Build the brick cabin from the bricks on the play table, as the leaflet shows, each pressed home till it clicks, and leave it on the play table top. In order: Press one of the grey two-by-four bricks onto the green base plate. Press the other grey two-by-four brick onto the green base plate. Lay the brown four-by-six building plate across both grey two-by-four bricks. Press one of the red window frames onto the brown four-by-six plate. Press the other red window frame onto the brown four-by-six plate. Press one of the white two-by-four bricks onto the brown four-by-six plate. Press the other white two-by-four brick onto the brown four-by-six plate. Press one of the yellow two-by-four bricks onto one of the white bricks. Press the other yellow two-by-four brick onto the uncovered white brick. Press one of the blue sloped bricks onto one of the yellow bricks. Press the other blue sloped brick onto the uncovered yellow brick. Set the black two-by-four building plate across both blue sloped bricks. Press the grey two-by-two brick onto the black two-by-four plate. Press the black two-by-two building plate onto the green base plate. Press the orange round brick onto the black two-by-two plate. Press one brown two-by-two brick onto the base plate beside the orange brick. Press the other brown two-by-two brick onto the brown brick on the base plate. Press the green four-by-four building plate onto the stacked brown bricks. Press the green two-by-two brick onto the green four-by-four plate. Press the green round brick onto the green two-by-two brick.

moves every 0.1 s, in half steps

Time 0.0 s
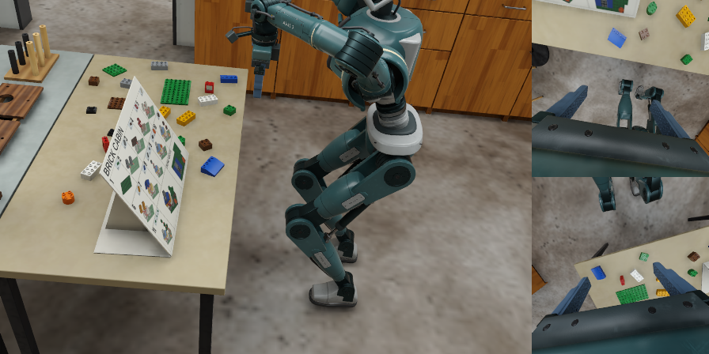C541 R513701661500600500491500400110e545658727 L514692568499600500509500600110e564635512

hold
B502501500
B506505500
B512511501
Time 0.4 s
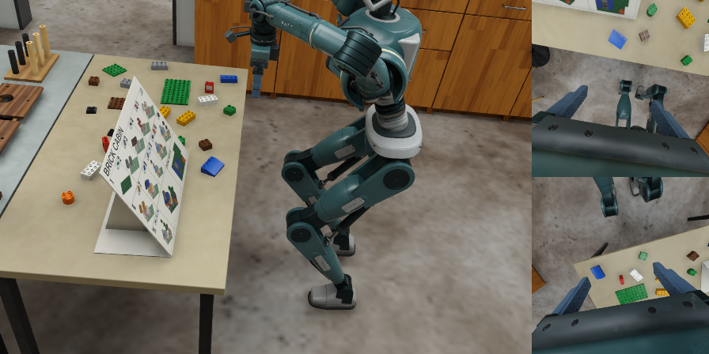C541 R511701660500600500491500400110e544658726 L513692567499600500509500600110e563635511

B518516502
B523521502
B528525502
B533528503
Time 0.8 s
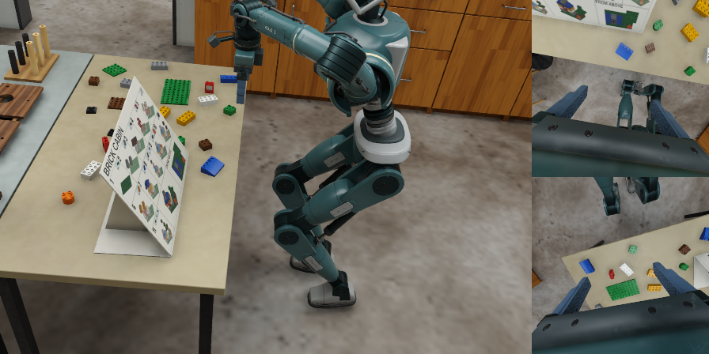C541 R499701650500600500492500400110e533658718 L501692558499600500508500600110e553635503

B536531503
B538534503
B540536503
B541536503
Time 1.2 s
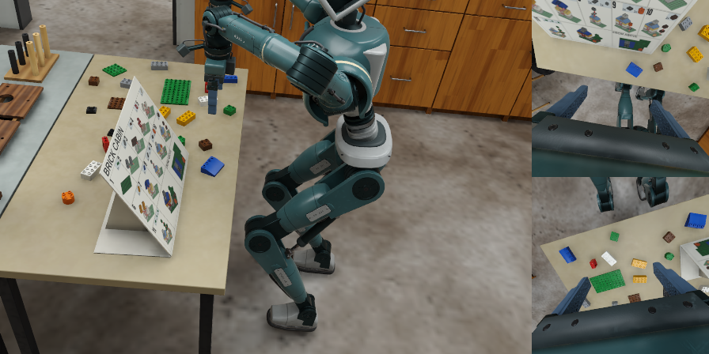C541 R480701635500600500493500400110e514658704 L483692543499600500507500600110e536635489

B541535503
B541535504
B539534504
B536532503
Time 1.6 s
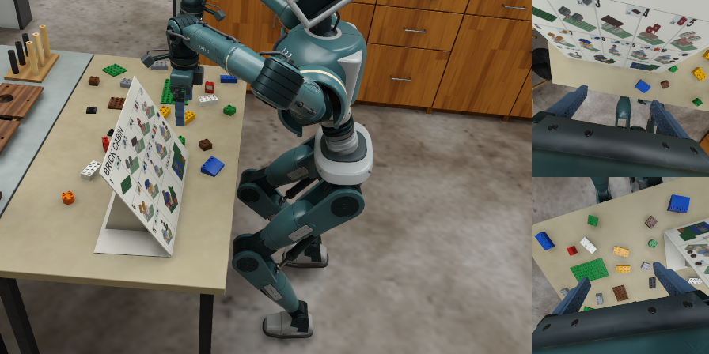C541 R461701620500600500494501400110e494658689 L465692528499600500506500600110e519635475

B533529502
B528525502
B524521502
B519517502
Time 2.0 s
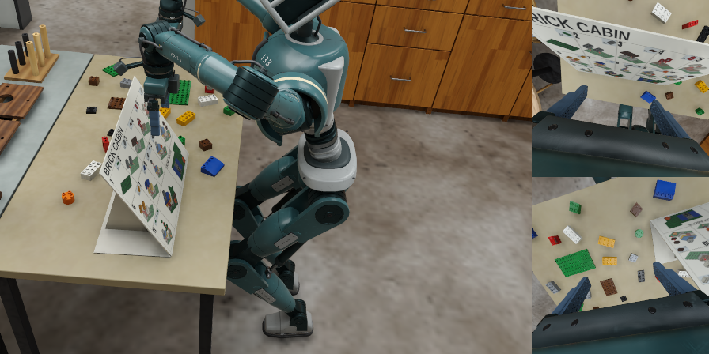C541 R449701610500600501495501400110e480658678 L453692517500600500506500600110e506635464

B513512501
B507506500
hold
hold
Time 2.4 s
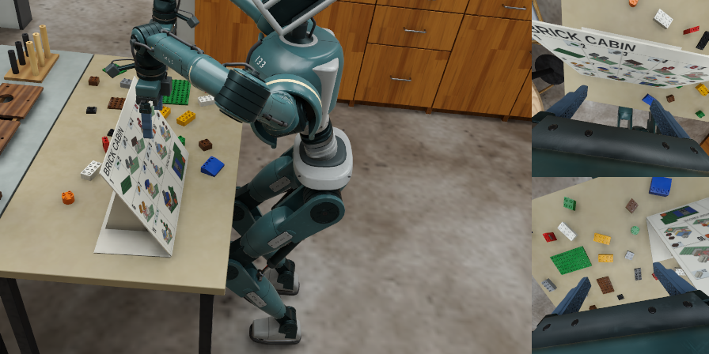C541 R446701608500600500495500400110e476658675 L450692515499600500505500600110e502635460

hold
hold
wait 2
E499503
E495510
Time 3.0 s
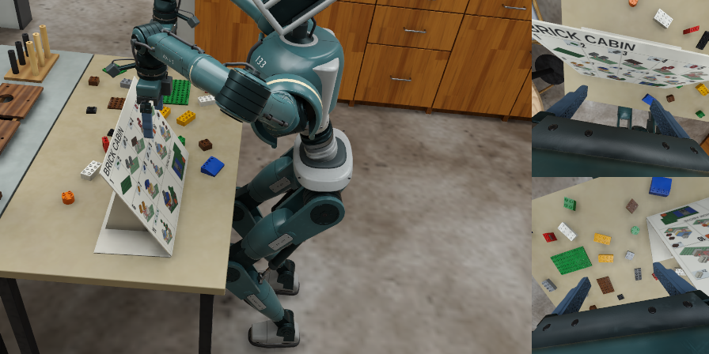C541 R446701608500600500495500400110e476658675 L451692515499600500505500600110e502635461

E492515
E493513
hold
hold
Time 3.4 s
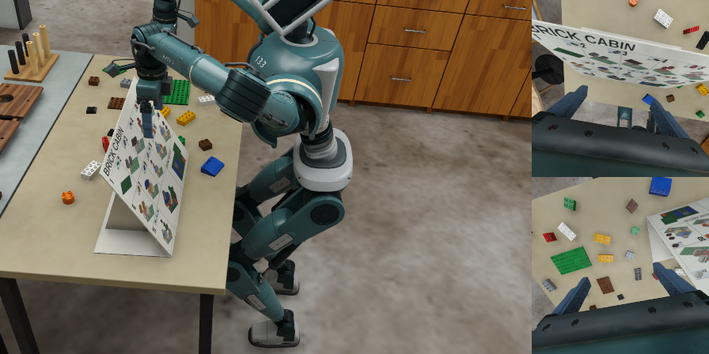C541 R446701608500600500495500400110e476658675 L451692515499600500505500600110e502635461

hold
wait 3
L496486502500496500500
L486472505500490500500
L463462516500472500500
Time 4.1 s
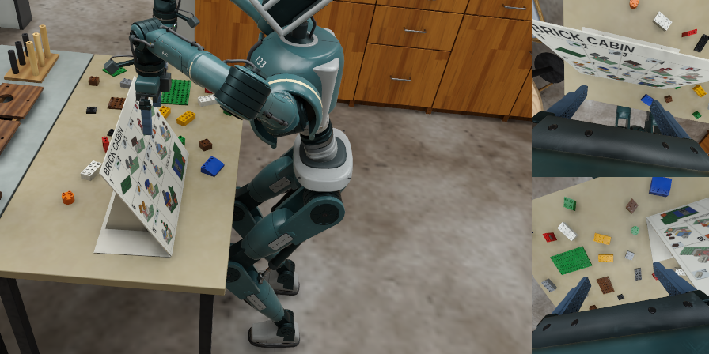C541 R446701608500600500495500400110e476658675 L449689516499600500502500600110e502633462

L442458526500452500500e463472548
L427466532498436500500e441492546
L419478535498428500500e426514544
L415486535500424500500e420526545
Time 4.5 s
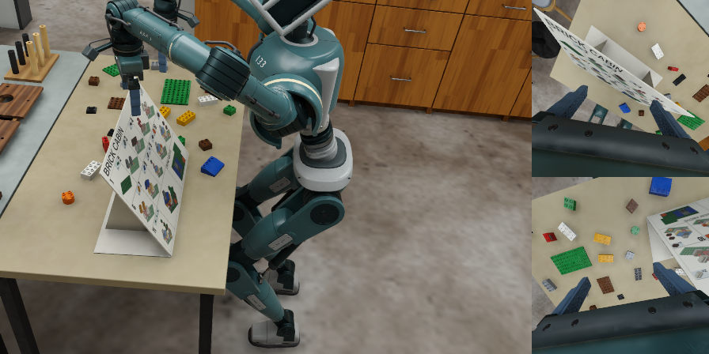C541 R446701608500600501495501400110e476658675 L434681522500600500458500591110e490631472

L417492535500426500500e429524548
L435504529500442500500e444522540
L454514523500462502500e452538521
L460516518500472502500e447564508
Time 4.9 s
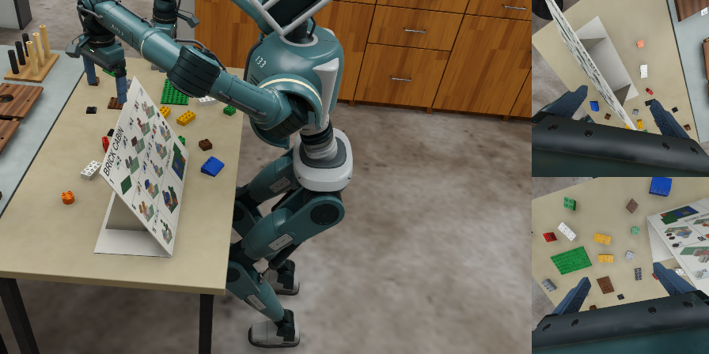C541 R446701608500600500495500400110e476658675 L420682529501600500424501565110e476637481

L463520514500476502500e444578504
L477528508500484500500e466556500
L488528503e488522499
L496516502500498502500
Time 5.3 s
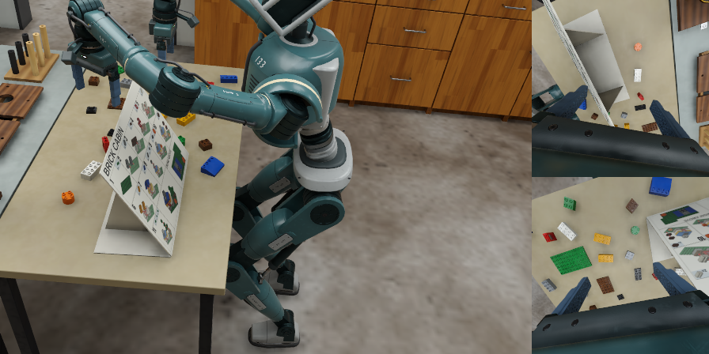C541 R446701608500600500495500400110e476658675 L414687531501600500416501554110e468649481

hold
hold
hold
hold
R496490504500504500500 L502484498e498502500
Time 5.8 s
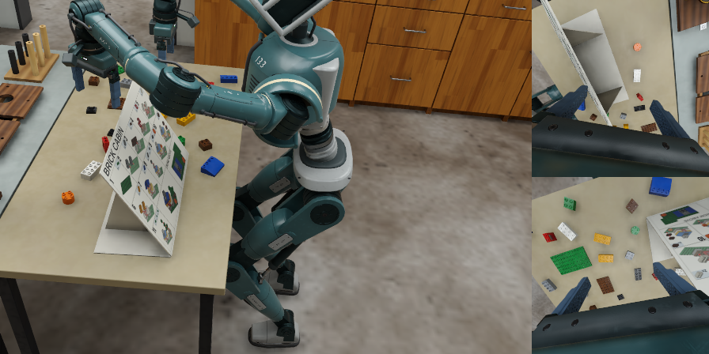C541 R446701608500600500495500400110e476658675 L414688531500600500416500554110e468648481

R491484513500508500500 L507466491e500504498
R477494533500516500500 L527456473e522482480
R463512554500526500494 L551454452e552460458
R453532569500540500500 L571474432500498500500e578456436
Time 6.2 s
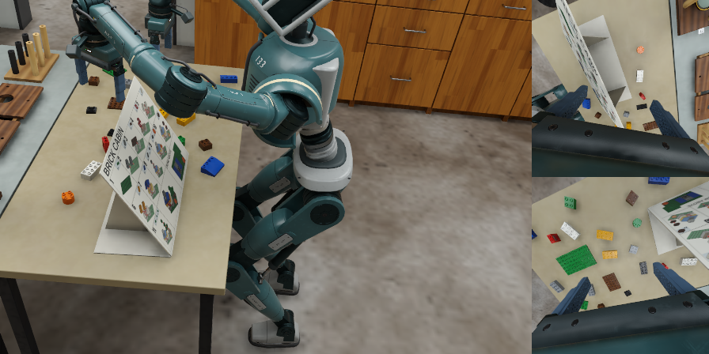C541 R441700615500600500482500402110e478659678 L420679525500600500416500554110e474645476

R446546580500552500491 L584504419500496498500e590478418
R440556585500560500500 L588530416500496498500
R440558585500566500495 L586546419500496498500
R442556582500570500500 L580556421500494498500
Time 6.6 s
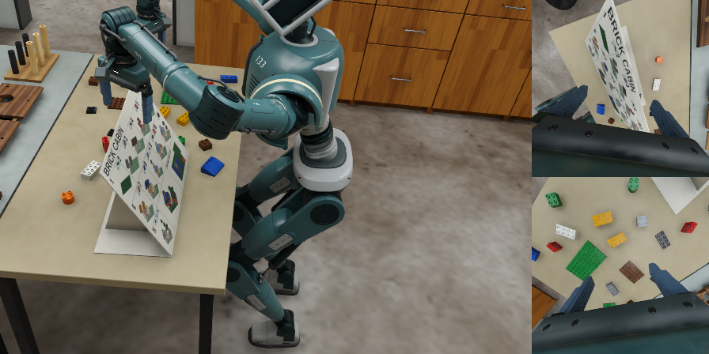C541 R429711633501600500442500419096e482665685 L439684508500600500414500552110e492646458

R442556582502572502496 L580562421
R444554580502572502500 L579564425500496500500
R442556582500572502496 L579566425500494500500
R442556582500570502500 L577568426
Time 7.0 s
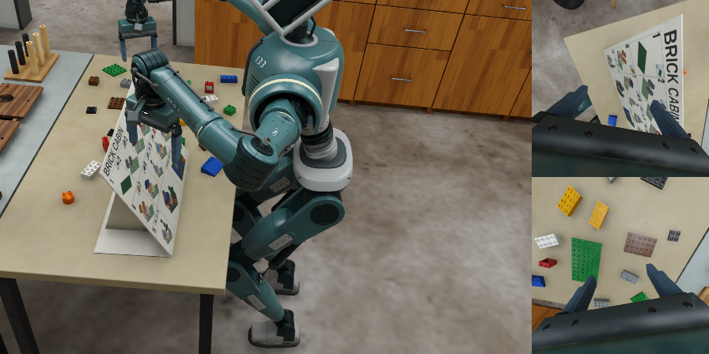C541 R416724651501600500408500462088e482671686 L456698491499600501412499548110e510664443

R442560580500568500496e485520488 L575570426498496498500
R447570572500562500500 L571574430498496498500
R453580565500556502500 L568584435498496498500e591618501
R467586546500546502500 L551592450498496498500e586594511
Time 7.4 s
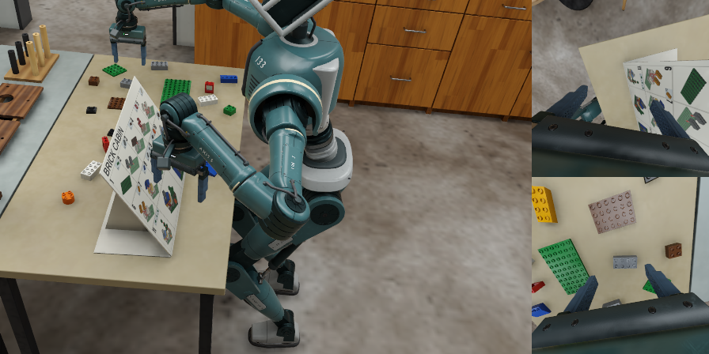C541 R405739668501600500400501509084e478677683 L472714476499600501411499546110e529691439

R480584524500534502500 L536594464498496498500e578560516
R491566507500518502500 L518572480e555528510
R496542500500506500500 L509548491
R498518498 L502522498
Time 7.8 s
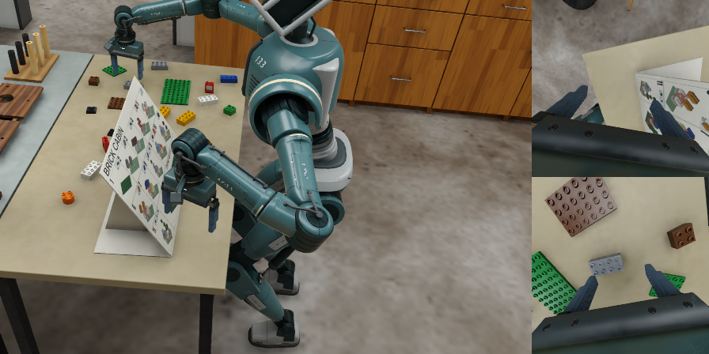C541 R403753671500600500403500526084e476684680 L477730471500600500410500544110e541700442

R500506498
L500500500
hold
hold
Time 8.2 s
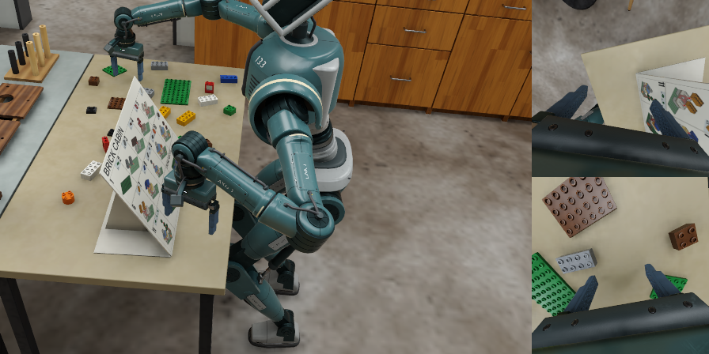C541 R403754671500600500403500525084e476684680 L477731471500600500410500544110e542700442

hold
R504484498
R511466491
R535458472
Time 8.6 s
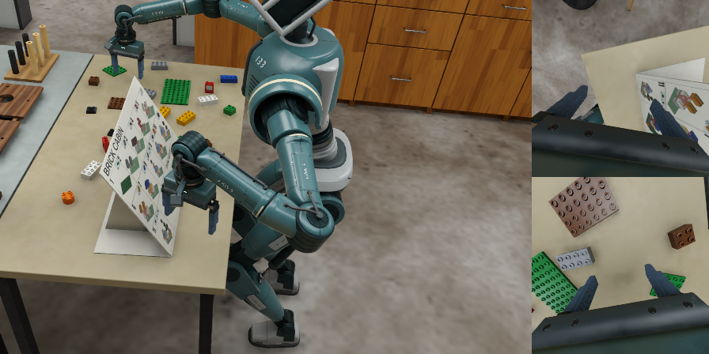C541 R404751670500600500403500525084e477682682 L477731471500600500410500544110e542700442

R560464456
R560492456
R547524465500500500500
R524540481
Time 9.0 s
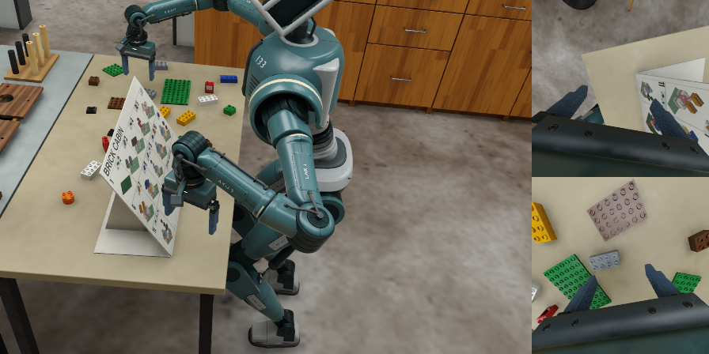C541 R415749662500600500403500525084e484680689 L477731471500600500410500544110e542700442

R509538493
R502524498
hold
hold
